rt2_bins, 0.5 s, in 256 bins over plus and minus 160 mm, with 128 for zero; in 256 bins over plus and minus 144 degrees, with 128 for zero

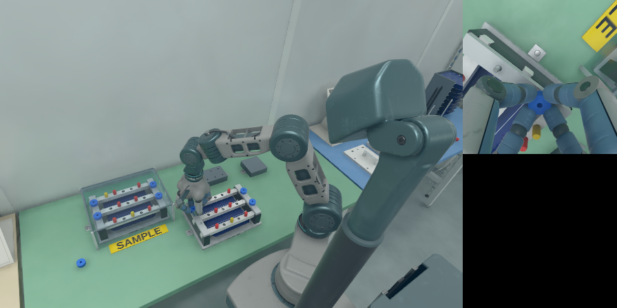R 453 146 91, 0 0 -100, 99 -11 0, 18, tips 0 -18 157, 18 0 156, 0 19 157, -19 0 157. Base. Camera -150 453 921, 62 -45 -64, -52 -85 10

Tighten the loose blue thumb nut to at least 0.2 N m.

0 128 128 128 128 128 75 249 128 128 128 128 128 128 128 128 128 128 128 128 128 128 128
